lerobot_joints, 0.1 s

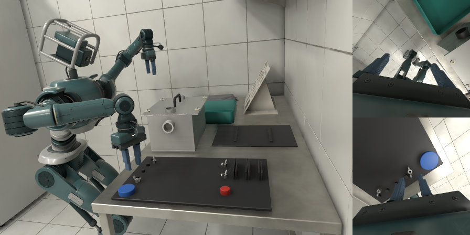R joints 125 76 -122 105 -82 90 58, 410 -410 79, 0 0 -100, -53 -85 0, 34. L joints 158 64 -119 106 -54 114 -108, 326 329 302, 0 0 -100, 49 -87 0, 110. Torso joints 266. Base. Camera 713 -1209 464, -17 95 -27, 98 14 -10
{"right_j1.pos": 124.9, "right_j2.pos": 75.8, "right_j3.pos": -122.2, "right_j4.pos": 104.5, "right_j5.pos": -81.8, "right_j6.pos": 89.7, "right_j7.pos": 58.5, "right_grip.pos": 31, "left_j1.pos": 157.7, "left_j2.pos": 63.9, "left_j3.pos": -119.4, "left_j4.pos": 106.0, "left_j5.pos": -53.7, "left_j6.pos": 113.8, "left_j7.pos": -108.1, "left_grip.pos": 100, "t1.pos": 266.3, "forward.pos": 0.0, "left.pos": 0.0, "turn_left.pos": 0.0}

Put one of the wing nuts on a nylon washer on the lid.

{"right_j1.pos": 124.9, "right_j2.pos": 75.6, "right_j3.pos": -122.3, "right_j4.pos": 104.4, "right_j5.pos": -81.8, "right_j6.pos": 89.8, "right_j7.pos": 58.5, "right_grip.pos": 31, "left_j1.pos": 157.7, "left_j2.pos": 63.9, "left_j3.pos": -119.4, "left_j4.pos": 106.0, "left_j5.pos": -53.7, "left_j6.pos": 113.7, "left_j7.pos": -108.1, "left_grip.pos": 100, "t1.pos": 266.3, "forward.pos": 1.2, "left.pos": -0.7, "turn_left.pos": 0.1}
